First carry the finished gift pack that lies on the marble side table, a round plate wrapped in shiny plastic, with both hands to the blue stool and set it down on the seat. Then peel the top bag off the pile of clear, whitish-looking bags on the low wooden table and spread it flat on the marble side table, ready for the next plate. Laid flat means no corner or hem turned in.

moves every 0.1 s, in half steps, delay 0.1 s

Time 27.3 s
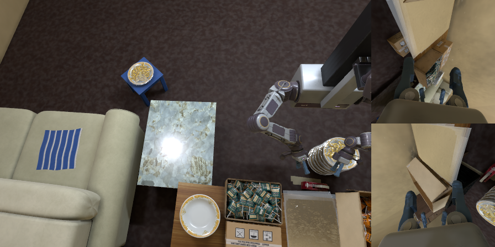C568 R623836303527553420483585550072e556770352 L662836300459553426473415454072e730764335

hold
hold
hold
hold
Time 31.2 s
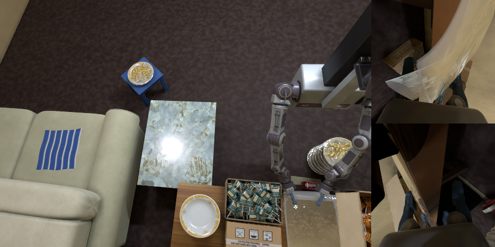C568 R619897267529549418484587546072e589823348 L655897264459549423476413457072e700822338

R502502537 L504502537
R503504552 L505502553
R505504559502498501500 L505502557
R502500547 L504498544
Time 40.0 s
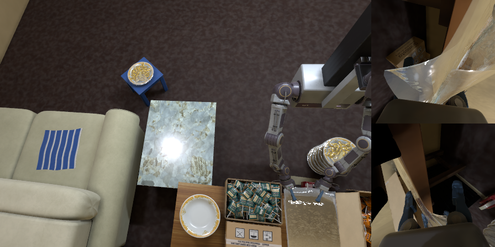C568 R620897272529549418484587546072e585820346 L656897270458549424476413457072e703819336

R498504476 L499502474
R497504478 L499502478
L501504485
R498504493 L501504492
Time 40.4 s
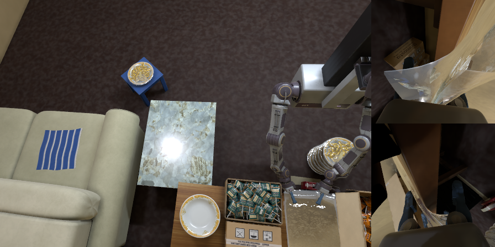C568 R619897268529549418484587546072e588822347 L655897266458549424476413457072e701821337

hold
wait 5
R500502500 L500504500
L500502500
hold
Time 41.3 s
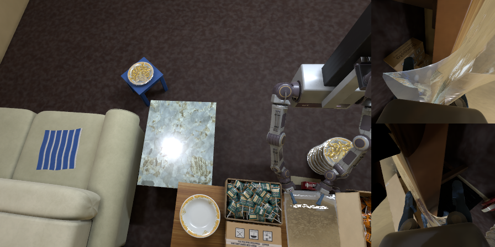C568 R619897267529549418484587546072e589823348 L655897265459549423476413457072e701821337

hold
R499502508 L500502506
R501502515 L502502513
R501502522 L501502522
R501502526 L502504524
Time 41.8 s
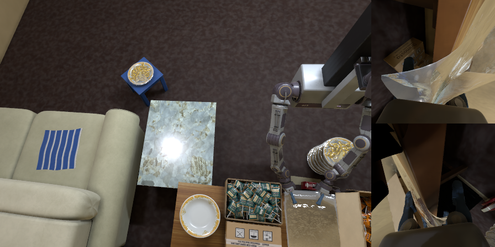C568 R619897268529549418484587547072e588822347 L655897266459550424476413457072e701821337

L503504522
R501502515 L502502513
hold
hold
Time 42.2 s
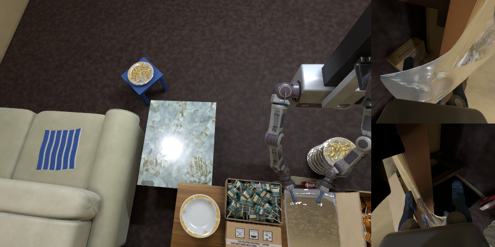C568 R620897271529550418484587547072e586820346 L656897269459550424476413456072e703819336

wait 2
R499500502
R499498502 L499500502
hold
L501500503
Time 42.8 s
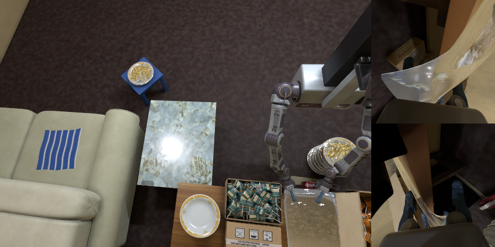C568 R619897271529550418484587547072e586820346 L656897269458550424476413456072e703819336

R502500507 L501500509
R502500513 L502500513
L502500513
hold
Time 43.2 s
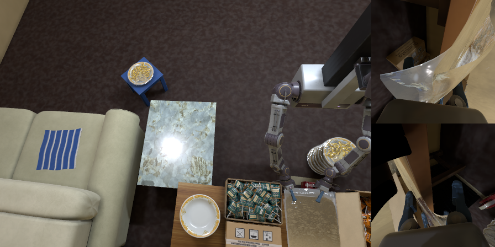C568 R619897271529550418484587547072e585819346 L656897269458550424476413456072e703818335

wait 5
L500500500
hold
hold
hold
R500498500
hold
R499498502
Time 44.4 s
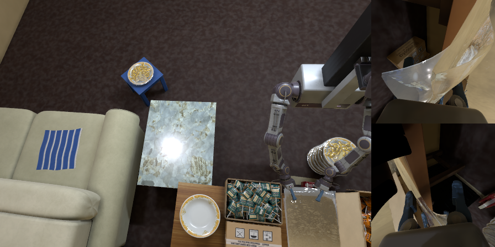C568 R620897273529550418484587547072e584819346 L656897271458550424476413456072e704818335

R500500506 L500500506
R500500513 L500500511
R500500513 L500500511
hold
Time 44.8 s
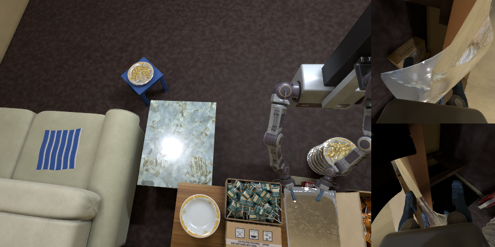C568 R620897273529550418484587547072e584818346 L656897271458550424476413456072e704818335

L501500504
hold
hold
hold
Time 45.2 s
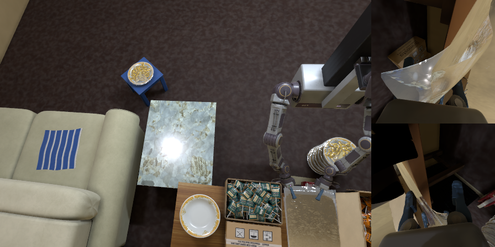C568 R620897274529550418484587547072e583818345 L656897272458550424476413456072e705817335

hold
hold
R502500501 L500498500
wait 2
L499500502
R500500506 L500500506
R500500513 L500500513
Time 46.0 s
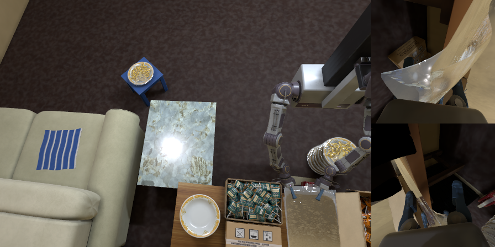C568 R620897275529550418484587547072e583818345 L656896272458550424476413456072e705817334

R500500513
hold
L501500504
hold
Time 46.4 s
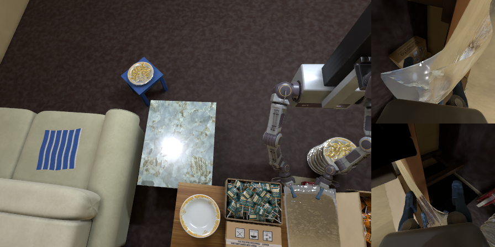C568 R620897276529550418484587547072e582817345 L656896274458550424476413456072e705817334

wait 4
L500502500
R501502498 L501502498
R500502489 L498504489
R500502477 L498502476
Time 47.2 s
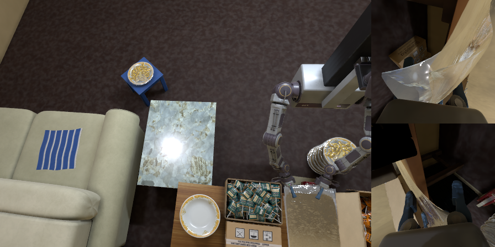C568 R620897276529550418484587547072e582817345 L656896274458550424476413456072e705817334

R499500468 L497500465
R497500461 L497498461
R495500460 L498500459
R496500463 L498500463
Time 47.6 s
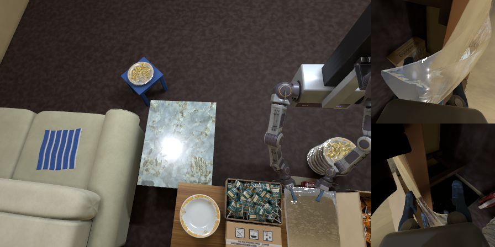C568 R620897273529550418484587547072e585819346 L656897270458550424476413456072e703819335

R497500473 L499500474
hold
hold
hold
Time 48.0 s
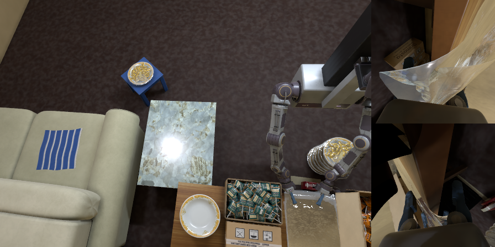C568 R619897267529550418484587547072e588822347 L655897265458550424476413456072e701821337

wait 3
R501494498 L501496498
R501488498 L498490499
R501488498
R500492500 L498492499
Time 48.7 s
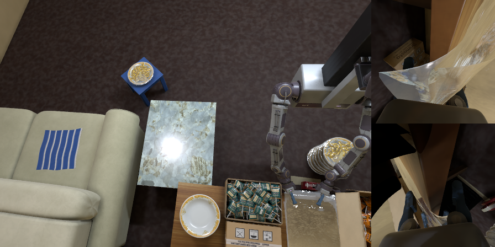C568 R619897267529550418484587547072e588821346 L655896265459550424476413456072e701821337

R500498506 L500498506
R501502515 L502500513
R502502520 L502502520
R503502522 L503502520
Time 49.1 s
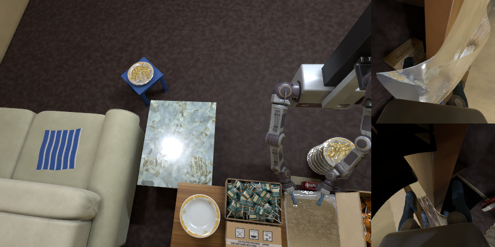C568 R619895268529550418484587547072e587819346 L655895265458550424476413456072e702819336

R501502522 L503502522
R502502520 L503502520
R501502515 L501502515
hold
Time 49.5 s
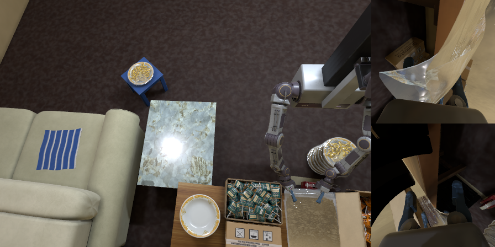C568 R619896271529550418483587547072e585818345 L655896268458550424476413456072e703818335

hold
hold
hold
R500504500 L499504502
R501508498 L500508500
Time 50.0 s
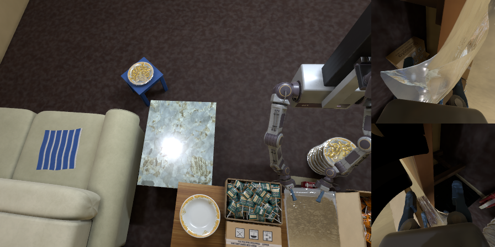C568 R619896272529550418484587547072e584818345 L656896270458550424476413456072e704817335

R500508489 L499508491
R498506480 L499504478
R500502470 L498502470
R499502468 L497500467
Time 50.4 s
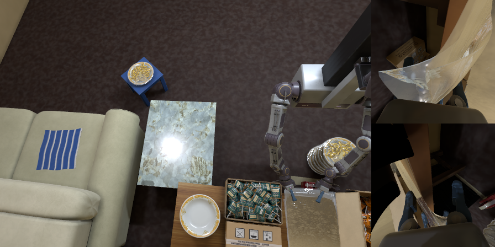C568 R619897271529550418484587547072e586820346 L656897269458550424476413456072e703819336

R498506476 L498498476
R498508487
R499508497 L499496496
L500496500
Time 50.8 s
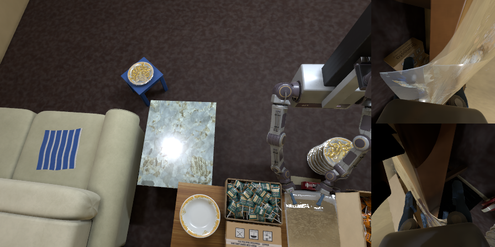C568 R619897267529550418484587547072e589823348 L655897264458550424476413456072e700821337

L507494505
L514494514
L521496518
L525500524
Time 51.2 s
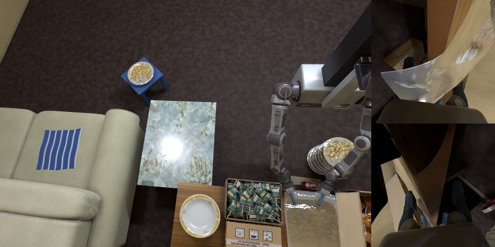C568 R619897266529549418484587546072e590823348 L655896265458550424476413456072e702820336

L527500525
L525500526
L519500517500500500500
hold
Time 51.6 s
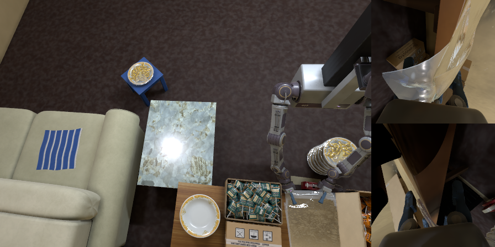C568 R619897266529549418484587546072e590823348 L659896268459550424476413456072e706817334

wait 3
L503500503
hold
hold
L503496503
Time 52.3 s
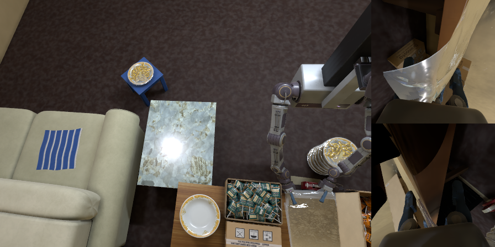C568 R619897266529549418484587546072e590823348 L660896269459550424476413456072e707816334

L501490503
L501486503
L499484502
L501488503
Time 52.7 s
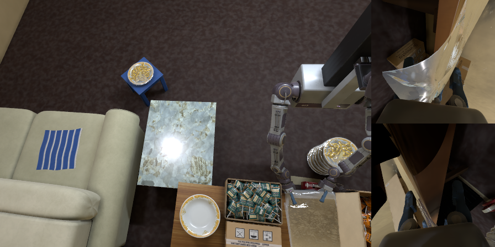C568 R619897266529549418484587546072e590823348 L660894269459550424476413456072e707815333

hold
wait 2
L502498501500500500462
hold
hold
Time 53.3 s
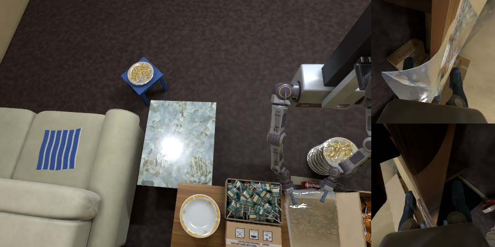C568 R619897266529549418484587546072e590823348 L660893270459550424476413456072e708814333

hold
hold
hold
hold
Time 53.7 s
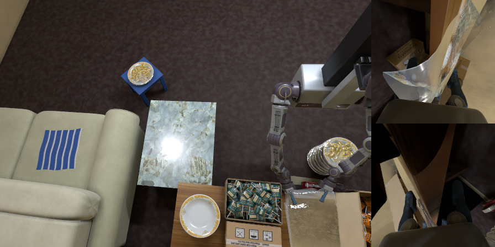C568 R619897266529549418484587546072e590823348 L660893269459550424476413456054e708813332

R499506502
hold
hold
hold
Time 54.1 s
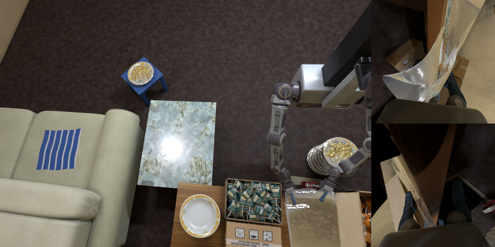C568 R619897266529549418484587546072e590823348 L659892269459549423477413456036e708813332

hold
hold
L504506506503502499536
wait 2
L505504504
hold
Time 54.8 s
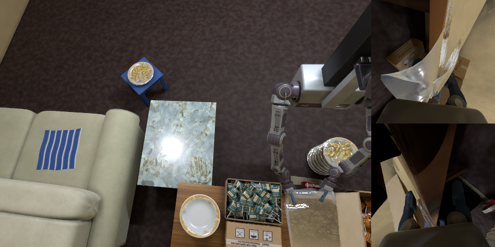C568 R619897266529549418484587546072e590823348 L660893269459550424476413456041e708813333

hold
hold
hold
hold
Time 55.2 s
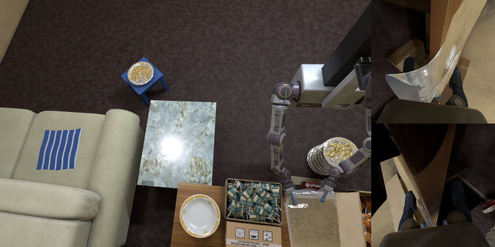C568 R619897266529549418484587546072e590823348 L660893269459550424476414456071e708813332

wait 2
R499508502
R499510502 L503498503
L507498509
L512496513
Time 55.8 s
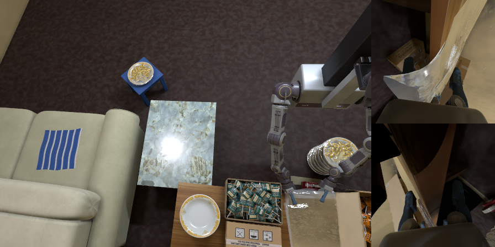C568 R619897266529549418484587546072e590824348 L660893270459550424476414456071e708813332

L512498513
hold
hold
hold
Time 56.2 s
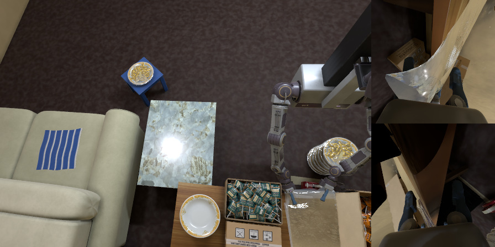C568 R619897266528549417483587546072e590824348 L661892271459550424476414456071e709812332

hold
L506500502500500500472
R501510503 L506500502
hold
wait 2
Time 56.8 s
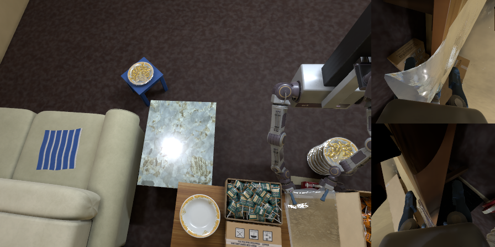C568 R619897266528549417483587546072e590824348 L661892271459550424476414456067e709812332

hold
hold
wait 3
L508500503500502500528
hold
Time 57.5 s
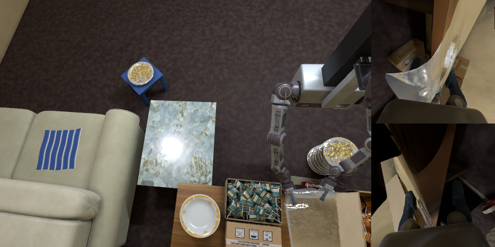C568 R619897266528549417483587546072e590824348 L661892271459550424476414456044e709812332

hold
L506500502
hold
hold
